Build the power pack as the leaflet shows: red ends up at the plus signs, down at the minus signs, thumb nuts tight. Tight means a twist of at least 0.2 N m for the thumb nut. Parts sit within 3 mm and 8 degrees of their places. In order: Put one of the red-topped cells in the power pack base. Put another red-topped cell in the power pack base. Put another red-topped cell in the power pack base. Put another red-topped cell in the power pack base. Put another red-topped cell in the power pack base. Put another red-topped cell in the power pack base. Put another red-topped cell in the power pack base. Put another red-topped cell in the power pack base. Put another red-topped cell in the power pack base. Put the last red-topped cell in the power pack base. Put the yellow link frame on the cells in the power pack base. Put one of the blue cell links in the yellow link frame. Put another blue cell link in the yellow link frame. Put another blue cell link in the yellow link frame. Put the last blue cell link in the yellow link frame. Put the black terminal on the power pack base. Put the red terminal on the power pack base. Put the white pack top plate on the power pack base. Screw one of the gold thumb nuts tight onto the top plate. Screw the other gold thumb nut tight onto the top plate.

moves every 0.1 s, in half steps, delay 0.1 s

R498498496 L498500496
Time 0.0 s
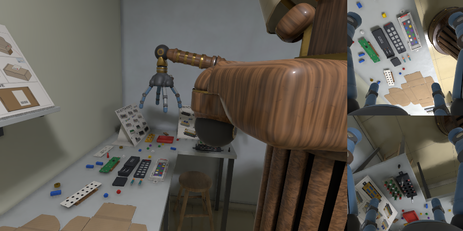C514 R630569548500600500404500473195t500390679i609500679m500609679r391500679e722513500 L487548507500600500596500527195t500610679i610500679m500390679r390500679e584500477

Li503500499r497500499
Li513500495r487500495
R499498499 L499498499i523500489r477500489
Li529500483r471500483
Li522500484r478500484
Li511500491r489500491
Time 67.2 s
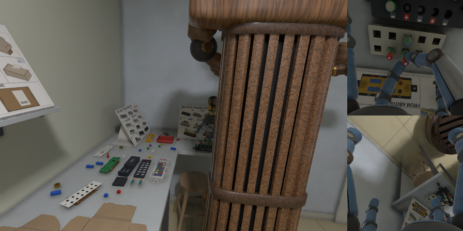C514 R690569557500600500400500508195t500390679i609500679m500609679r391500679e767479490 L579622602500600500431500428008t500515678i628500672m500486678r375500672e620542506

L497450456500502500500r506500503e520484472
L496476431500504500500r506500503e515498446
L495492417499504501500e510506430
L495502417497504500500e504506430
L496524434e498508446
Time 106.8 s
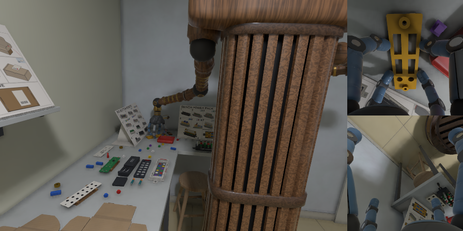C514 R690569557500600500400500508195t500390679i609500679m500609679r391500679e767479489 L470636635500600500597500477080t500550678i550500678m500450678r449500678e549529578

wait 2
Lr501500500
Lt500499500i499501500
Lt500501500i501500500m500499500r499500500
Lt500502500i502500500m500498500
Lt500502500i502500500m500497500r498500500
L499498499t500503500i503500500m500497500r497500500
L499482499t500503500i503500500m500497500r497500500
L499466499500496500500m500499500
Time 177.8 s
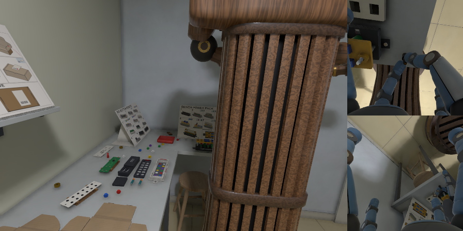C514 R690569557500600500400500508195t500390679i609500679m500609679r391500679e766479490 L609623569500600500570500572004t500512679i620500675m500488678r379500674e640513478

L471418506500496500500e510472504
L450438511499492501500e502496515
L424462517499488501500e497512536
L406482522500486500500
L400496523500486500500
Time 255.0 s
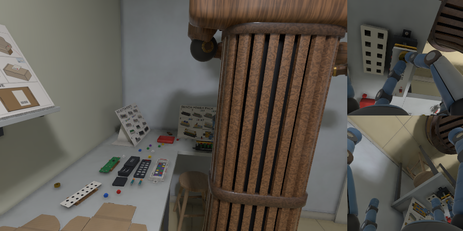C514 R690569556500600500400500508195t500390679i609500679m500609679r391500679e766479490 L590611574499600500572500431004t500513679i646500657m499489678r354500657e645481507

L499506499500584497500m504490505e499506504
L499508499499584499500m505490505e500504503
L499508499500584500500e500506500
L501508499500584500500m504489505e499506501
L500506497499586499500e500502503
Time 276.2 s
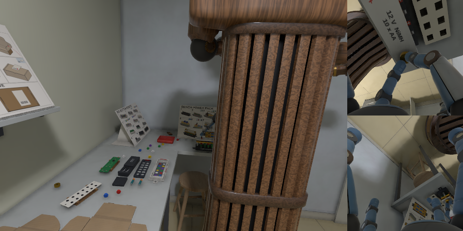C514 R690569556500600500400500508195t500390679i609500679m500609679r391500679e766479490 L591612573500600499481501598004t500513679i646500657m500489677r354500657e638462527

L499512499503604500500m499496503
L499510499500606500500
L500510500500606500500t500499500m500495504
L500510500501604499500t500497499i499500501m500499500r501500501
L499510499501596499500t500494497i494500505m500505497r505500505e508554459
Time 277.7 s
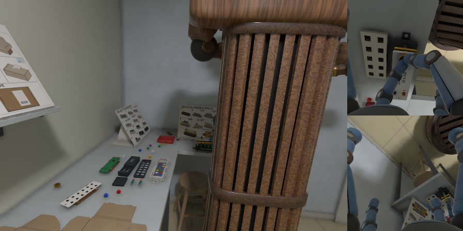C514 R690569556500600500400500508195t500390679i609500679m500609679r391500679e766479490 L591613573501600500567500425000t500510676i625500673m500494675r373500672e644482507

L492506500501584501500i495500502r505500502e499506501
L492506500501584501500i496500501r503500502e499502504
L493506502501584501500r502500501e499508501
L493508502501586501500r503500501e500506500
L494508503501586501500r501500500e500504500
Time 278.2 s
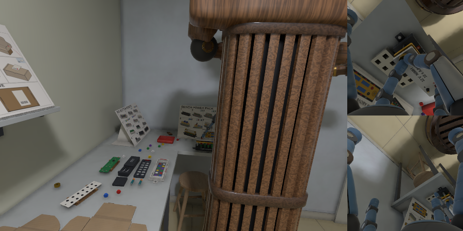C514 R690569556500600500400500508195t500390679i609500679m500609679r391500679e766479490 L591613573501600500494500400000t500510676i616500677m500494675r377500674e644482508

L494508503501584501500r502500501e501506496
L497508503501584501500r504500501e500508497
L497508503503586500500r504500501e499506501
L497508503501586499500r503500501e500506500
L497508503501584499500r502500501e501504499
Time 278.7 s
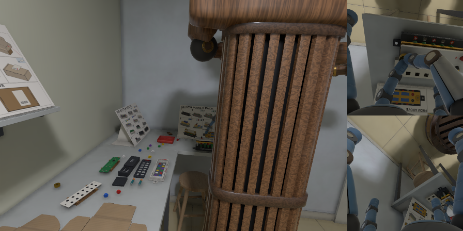C514 R690569556500600500400500508195t500390679i609500679m500609679r391500679e766479490 L590613573500600500425500434000t500510676i615500677m500494675r383500676e644482508

L500508503501584499500e500500503
L500508503501586499500e500506500
L501508501501586499500e500510497
L501508501501586499500e500504500
L501508501501580499500e501506496
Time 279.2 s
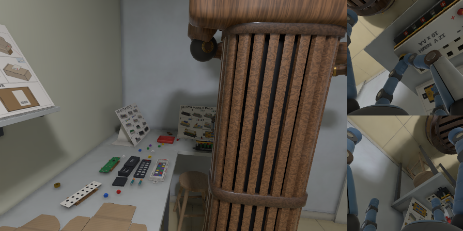C514 R690569556500600500400500508195t500390679i609500679m500609679r391500679e766479490 L590613573500600499400500507000t500510676i615500677m499494674r385500677e644483508

L503508503501550499500
hold
L503508500501504499500
hold
L503506500
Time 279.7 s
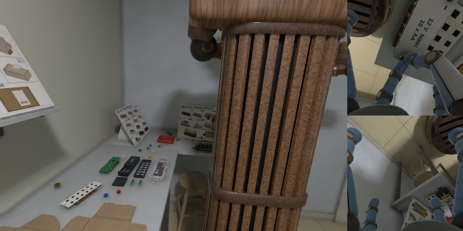C514 R690569556500600500400500508195t500390679i609500679m500609679r391500679e766479490 L590613573499600500410499543000t500510676i615500677m500494674r385500677e644484507

L503498500e499486510
L503490500500496497500e498470520
L501490501501462499500e496458529
L499494499500426500500t500502502i530500481m500493504r469500480e494454533
L497498497500428500500i526500485
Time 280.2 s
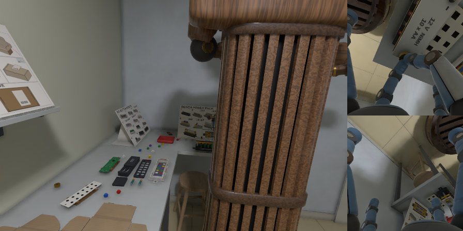C514 R690569557500600500400500508195t500390679i609500679m500609679r391500679e767479490 L591612574500600500405500532000t500510677i615500677m500494675r385500677e644478510

L497498497500464500500i522500485r480500487
Li509500493r493500494
hold
L499498499500500500500r499500499
L499496499500480500500e502514489
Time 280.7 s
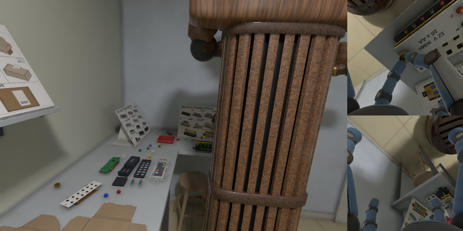C514 R690568556500600500400500508195t500390679i609500679m500609679r391500679e767479490 L591611574500600500400500499005t500513679i646500657m500488678r357500660e643474513

L499494499500452500500e502506491
L497496497501430499500r496500496
L499498499501414499500r497500497
L499500499499408499500r497500497e488460540
L497500500499408499500e484452547
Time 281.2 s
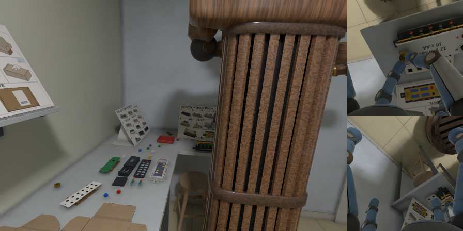C514 R690568556500600500400500508195t500390679i609500679m500609679r391500679e766479490 L591610573500600501413500451005t500513679i646500657m500488678r357500660e643472515

L499498499500408500500
L498498496500408500500e481458542
L498504496500436500500e488482525
L497514497500474500500e500516503
L497512497500522500500e516548468
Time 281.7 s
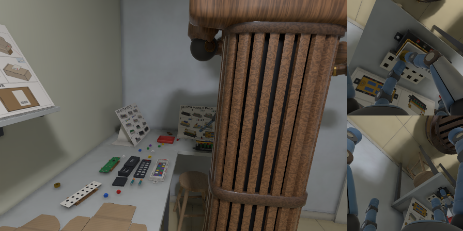C514 R690568557500600500400500508195t500390679i609500679m500609679r391500679e767479490 L591611574500600500475500403005t500513679i646500657m500488678r357500660e638462525

L498506496500562500500e519556455
L498506496500584500500m501498502
L497506497500592500500m502497502
L497506494499596499500e510554463
L497506494497598500500m505496503
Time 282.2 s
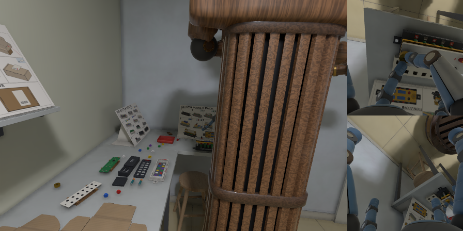C514 R690569556500600500400500508195t500390679i609500679m500609679r391500679e766479490 L591612574500600501429500429004t500513679i646500657m496489677r357500660e643474514

L497506494499594501500e507546463
L498506493500588500500m507495503e502524483
L498506493500584500500m508494503e499510499
L497504494500584500500m509493504e500508497
L497504494500580500500m510492504e499504501
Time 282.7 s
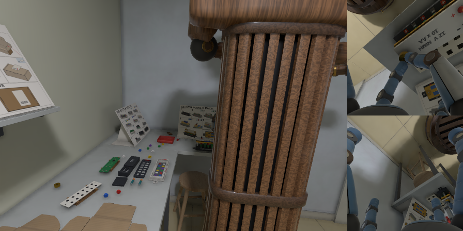C514 R690569556500600500400500508195t500390679i609500679m500609679r391500679e766479490 L591612574500600500400500506002t500512679i646500657m496490677r357500660e644482508

L497504494500552500500
L496506496499520501500m507491504
Lm506491505
Lm506490505
L496504496t500503500m506488505
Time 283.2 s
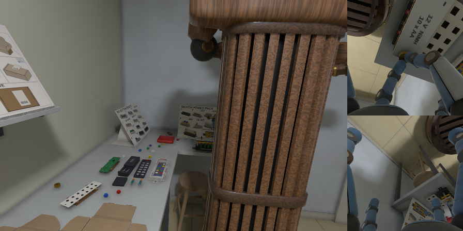C514 R690569556500600500400500508195t500390679i609500679m500609679r391500679e766479490 L591612574500600500410500543003t500512679i646500657m500490677r357500660e644482508

L496498496t500508500m506480505
L497492494500498500500t500512500m506473504
L498492496500466500500m503475503e499474513
L497496497500428500500m496497499e494460533
L499498499500410500500m494507498e491452543
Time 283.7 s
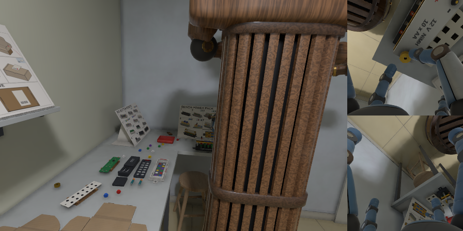C514 R690568556500600500400500508195t500390679i609500679m500609679r391500679e766479490 L591611574500600500403500526040t500524679i646500657m506465681r357500660e644480508

L497498497500408500500m495510498
L499498499500408500500e488454540
L499498499500408500500
L499498499500408500500e483456542
L497500497500408500500
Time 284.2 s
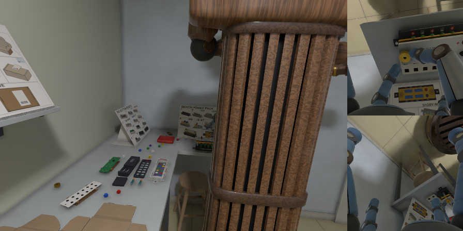C514 R690569557500600500400500508195t500390679i609500679m500609679r391500679e766479490 L591611573500600500419500442031t500525679i646500657m500474679r357500660e641467519

L499498499499408499500e479462543
L499498499499408499500e475460548
L499498499500408500500
L497500497500408500500e474464544
L498498496500408500500
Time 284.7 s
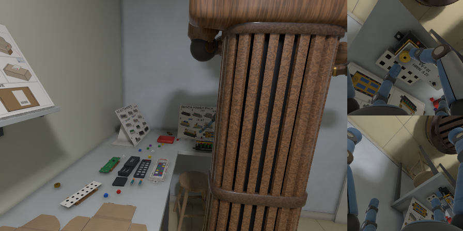C514 R690569557500600500400500508195t500390679i609500679m500609679r391500679e767479490 L591611574500600500494500400031t500525679i646500657m500475679r357500660e636457530

L499498499500408500500e484484523
L499498499500408500500e496498504
L497500497500408500500e500504500
L497500497501408499500e499500504
L497500497501408499500e499500504
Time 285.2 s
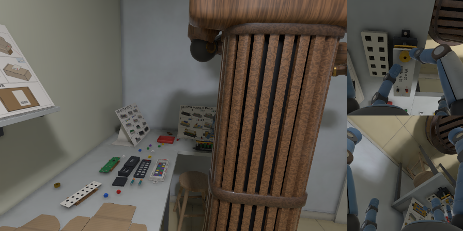C514 R690569556500600500400500508195t500390679i609500679m500609679r391500679e767479490 L591611574500600500574500432031t500525679i646500657m500475679r357500660e632453535

L497500497500408500500e501504499
L497500497500408500500e501504499
L499498499500408500500e500500500
L499498499501408499500e499502501
L497498497501408499500e500502500
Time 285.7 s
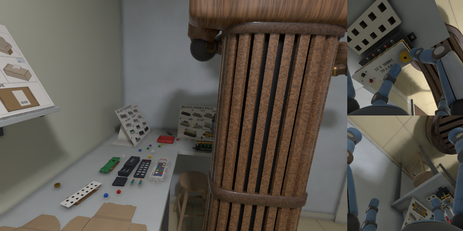C514 R690569557500600500400500508195t500390679i609500679m500609679r391500679e767479490 L591611574500600500599500514031t500525679i646500657m500475679r357500660e632453536

L497498497500412500500e500502500
L499500499500444500500
hold
L497498497500498500500
hold
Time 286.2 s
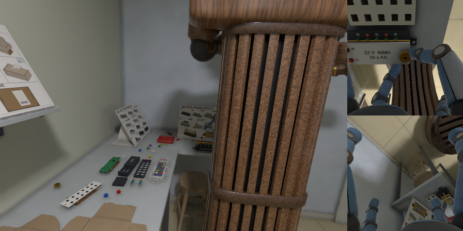C514 R690569557500600500400500508195t500390679i609500679m500609679r391500679e766479490 L591611574500600500579500562031t500525679i646500657m500475679r357500660e632452536

hold
L499508499e508520491
L497516500e512532490
L496518499e514536485
L496514499e511530488
L497510497e511526485
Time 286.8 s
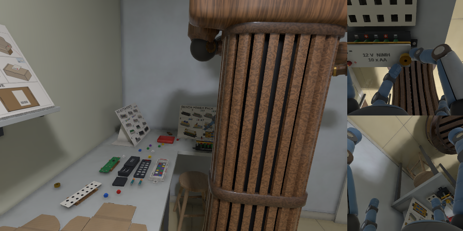C514 R690569557500600500400500508195t500390679i609500679m500609679r391500679e766479490 L590614574499600500579501562031t500525679i646500657m500475679r357500660e634457533

Le511520483
L497502497
L499500499
hold
Lt500495500m500506500r497500497
hold
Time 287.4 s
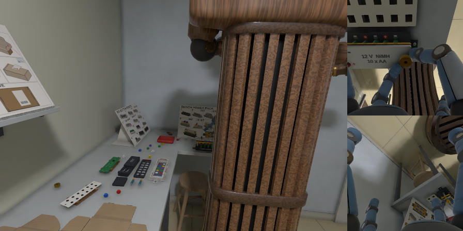C514 R690569556500600500400500508195t500390679i609500679m500609679r391500679e766479490 L590615574500600500579500561031t500525679i646500657m500475679r357500660e636462530

Lt500495500m500506500
Lt500499499r497500497
Lt500488493i498500502m500517490r499500499
Lt500477486i494500505m500531479r502500502
Lt500470480i491500508m500541468r505500504
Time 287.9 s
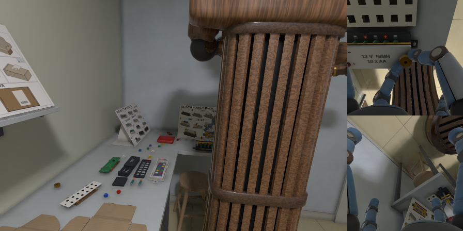C514 R690569557500600500400500508195t500390679i609500679m500609679r391500679e766479490 L590615574500600500579500561020t500521678i645500658m500481679r358500662e636462530

Lt500476485i492500506m499534476r508500506
Lt500477486i492500506m499532477r508500506
Lt500475483i492500506m499536473r505500503
L497498497500504500500t500472481i492500505m498539469e504508493
L497498497500510500500i492500505e508514486
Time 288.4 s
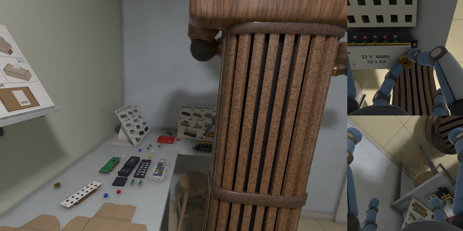C514 R690569557500600500400500508195t500390679i609500679m500609679r391500679e767479490 L590615574500600500579500561018t500520678i632500669m501482678r372500672e636462530

L497498497500514500500i494500504r497500498e512518478
L497498497500514500500i493500504m499539470e513524474
L497498497500516500500i495500502e512524475
L497496497501516499500e510522477
L498498496501514499500i497500501m501539470e510528474
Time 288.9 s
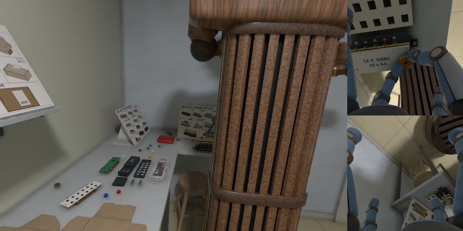C514 R690569556500600500400500508195t500390679i609500679m500609679r391500679e767479490 L590615574500600500587500549017t500519678i621500675m498482678r375500673e639467524

L500498497500514500500i495500502e513530471
L500496497500516500500e510526471
L498498496500516500500e507524477
L498498496500516500500e507528474
L498496496500516500500i499500501m505539470e506526476
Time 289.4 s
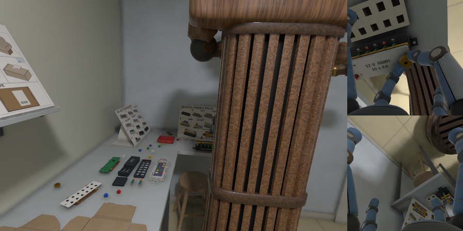C514 R690569557500600500400500508195t500390679i609500679m500609679r391500679e767479490 L590615574500600500593500537017t500519678i617500676m497482678r375500673e642474517

L498498496500512500500e503524481
hold
hold
L498496496500508500500
L498496496500514500500
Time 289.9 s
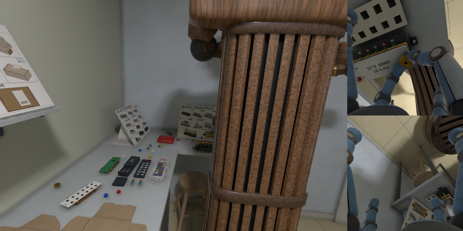C514 R690569557500600500400500508195t500390679i609500679m500609679r391500679e767479490 L591615574500600500596500530017t500519677i616500677m496482678r375500673e643479513

L498498496500516500500t499473482m507539470
L498498496500516500500
L498496496499516499500
L497496497499516499500
L499498499501516499500
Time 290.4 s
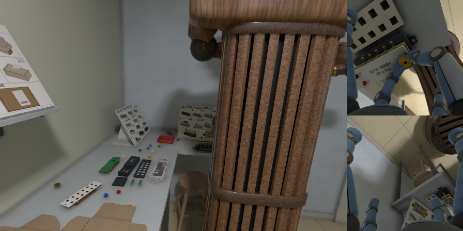C514 R690569557500600500400500508195t500390679i609500679m500609679r391500679e767479490 L591615574500600500599500515017t500518677i616500677m497482678r375500673e644481511

L499498499501516499500t499474482m508539469
L497496497500516500500t499474482
L497498497500518500500t499474482m509539469
L499498499500518500500t498474482
L498496496500516500500t499474482m510539469
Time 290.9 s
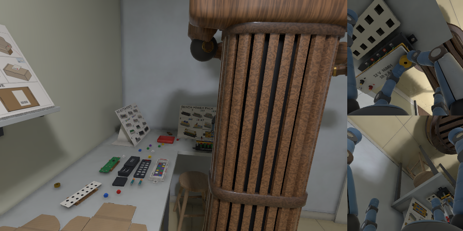C514 R690569557500600500400500508195t500390679i609500679m500609679r391500679e766479490 L591615574500600500600500500017t500518677i616500677m496482678r374500673e644484509

Lt498474482
Lt498474482
Lt498474482
Lt498474482
L499496499500502500500t498474482m510539469
L499496499500508500500t498474482
L499498499500514500500t498474482
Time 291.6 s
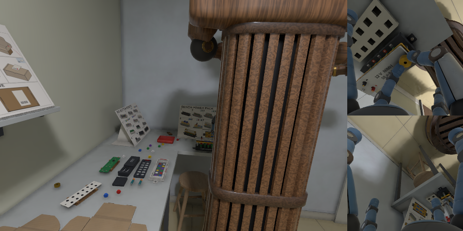C514 R690569557500600500400500508195t500390679i609500679m500609679r391500679e766479490 L591615574500600500600500495017t500518677i616500677m497482678r374500673e644485508

L499498499500518500500t498474483e500496503
L499496499500518500500t498474483m511539469e499488510
L499496499500516500500t498474483
L499496499500516500500t497474483
L499496499501518499500t497474483
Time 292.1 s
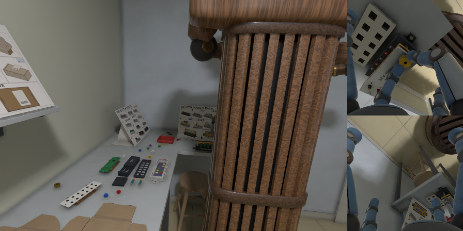C514 R690569557500600500400500508195t500390679i609500679m500609679r391500679e766479490 L591615574500600500598500481017t500518677i616500677m497482678r374500673e644484508

L499498499501518499500t498474483m512539469
L499498499500516500500t497474483e501494501
L499496499500516500500t497474483e500486508
L499498499500516500500t497474482
L500498497500516500500t497474482
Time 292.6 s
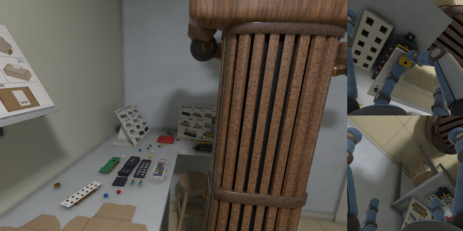C514 R690569556500600500400500508195t500390679i609500679m500609679r391500679e766479490 L591615574500600500594500467017t500518677i616500677m497482678r374500673e644485508

L498496496500512500500t497474483m513539469
Lt497474483
L499498499t497474482m513540468
Lt497474482
Lt497474482e499494507
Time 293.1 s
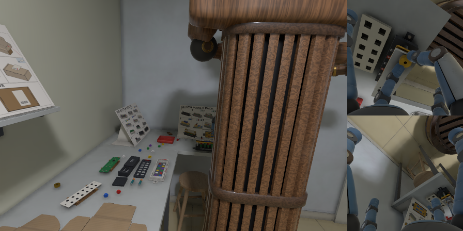C514 R690569557500600500400500508195t500390679i609500679m500609679r391500679e766479490 L591615574500600500592500460017t500518677i616500677m497482678r374500673e644485507

L499498499500508500500t497474482e499488510
L499498499500514500500t497474482m514539468e499488510
L500498497500518500500t497474482
L500496497500518500500t496474482
L499496499501518499500t496474483
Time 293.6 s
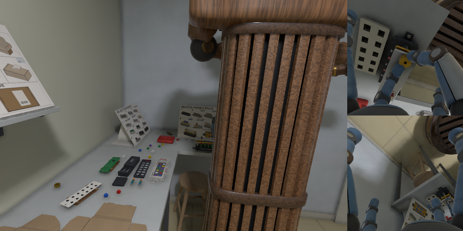C514 R690569557500600500400500508195t500390679i609500679m500609679r391500679e766479490 L591615574499600500588500452017t500518677i616500677m497482678r374500673e644484508

L499498499501518499500t496474483m514540468
L500498497500518500500t496474483e500494503
L500498497500518500500t496474483m515540468
L499498499500518500500t496474483e499498504
L500496497500518500500t496474483
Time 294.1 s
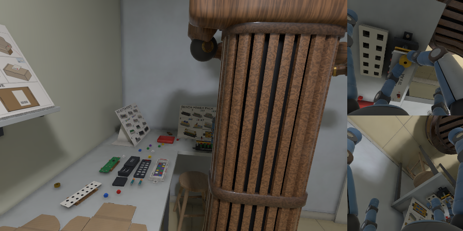C514 R690569557500600500400500508195t500390679i609500679m500609679r391500679e766479490 L591615574500600500579500439017t500518677i616500677m497482678r374500673e644484508

L500498497500516500500t496474483
L500498497500516500500t496474483
L500498497499512499500t496474483m516540468
Lt496474483
Lt495474483
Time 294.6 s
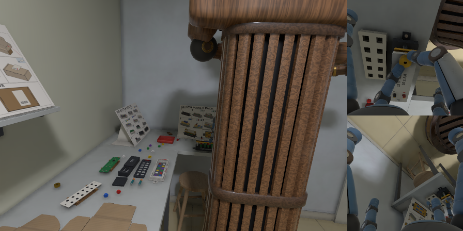C514 R690569557500600500400500508195t500390679i609500679m500609679r391500679e766479490 L591615574500600500572500431017t500519678i616500677m497482678r374500673e644485507

Lt495474482
L499498499500500500500t496474482
Lt496474482m517540467
Lt495474482
Lt495474482
Lt497478486m510538471r497500498
Lt499490495m507516491r499500499e500496503
L500498497501504499500t500501500m501500500r499500500e500484508
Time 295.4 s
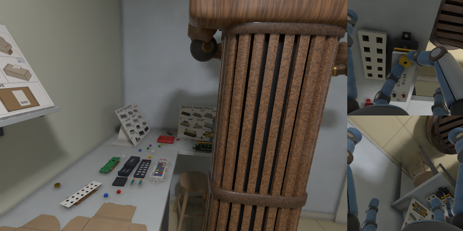C514 R690569557500600500400500508195t500390679i609500679m500609679r391500679e767479490 L591615574500600499573500432017t500519678i616500677m497482678r374500673e644485507

Lm501499500e500484508
Lt500502500m502499500r498500499
L499498499t500502499m502499499
L499496499t500505500i504500498m502496499r498500499
L497486497t500506501i517500491m503493500r490500493
